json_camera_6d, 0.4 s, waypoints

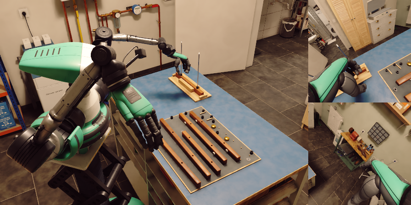R -29 78 754, 4 81 59, 70 40 -60, 96, tips 15 -12 123, 21 106 124, 4 106 125, -13 107 122, -28 104 102. L 176 -184 1723, 16 92 36, -91 28 -31, 36, tips 15 -21 124, 21 -73 125, 4 -72 125, -13 -73 122, -28 -75 109. Base. Camera 1096, -5 -81 -58
{"right": {"position": [-0.029, 0.078, 0.754], "rotation": [0.715, -0.436, 0.546, 0.697, 0.397, -0.597], "gripper": 0.096, "thumb": [0.015, -0.012, 0.123], "index": [0.021, 0.106, 0.124], "middle": [0.004, 0.106, 0.125], "ring": [-0.013, 0.107, 0.122], "little": [-0.028, 0.104, 0.102]}, "left": {"position": [0.176, -0.184, 1.723], "rotation": [0.387, 0.275, -0.880, -0.909, 0.277, -0.313], "gripper": 0.036, "thumb": [0.015, -0.021, 0.124], "index": [0.021, -0.073, 0.125], "middle": [0.004, -0.072, 0.125], "ring": [-0.013, -0.073, 0.122], "little": [-0.028, -0.075, 0.109]}, "base": [0.000, 0.000, 0.000]}

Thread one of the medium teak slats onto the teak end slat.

{"right": {"position": [-0.029, 0.078, 0.754], "rotation": [0.715, -0.437, 0.545, 0.697, 0.397, -0.597], "gripper": 0.096, "thumb": [0.015, -0.012, 0.123], "index": [0.021, 0.106, 0.124], "middle": [0.004, 0.106, 0.125], "ring": [-0.013, 0.107, 0.122], "little": [-0.028, 0.104, 0.102]}, "left": {"position": [0.191, -0.160, 1.630], "rotation": [-0.044, 0.378, -0.925, -0.998, 0.020, 0.056], "gripper": 0.036, "thumb": [0.015, -0.021, 0.124], "index": [0.021, -0.073, 0.125], "middle": [0.004, -0.073, 0.125], "ring": [-0.013, -0.073, 0.122], "little": [-0.027, -0.075, 0.109]}, "base": [0.000, 0.000, 0.000]}
